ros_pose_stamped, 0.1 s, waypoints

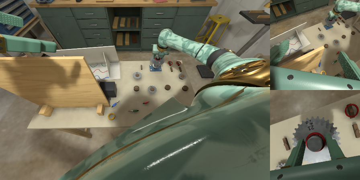R 489 -535 119, 27 -23 -93, -64 -77 0, 46. L 401 21 506, 35 -71 -61, -93 -33 -15, 110. Base. Camera 92 -40 621, 43 -30 -85, -57 -82 0
right_pose: {position: {x: 0.4890, y: -0.5352, z: 0.1187}, orientation: {x: 0.925, y: -0.334, z: 0.169, w: 0.062}}
right_gripper: {position: 0.0457}
left_pose: {position: {x: 0.4010, y: 0.0208, z: 0.5061}, orientation: {x: 0.711, y: -0.546, z: 0.396, w: 0.197}}
left_gripper: {position: 0.1100}
base: {forward: 0.0000, left: 0.0000, turn_left: 0.000}

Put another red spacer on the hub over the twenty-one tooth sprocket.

right_pose: {position: {x: 0.4889, y: -0.5352, z: 0.1190}, orientation: {x: 0.925, y: -0.335, z: 0.169, w: 0.062}}
right_gripper: {position: 0.0696}
left_pose: {position: {x: 0.4007, y: 0.0208, z: 0.5061}, orientation: {x: 0.711, y: -0.546, z: 0.396, w: 0.197}}
base: {forward: 0.0000, left: -0.0001, turn_left: 0.000}
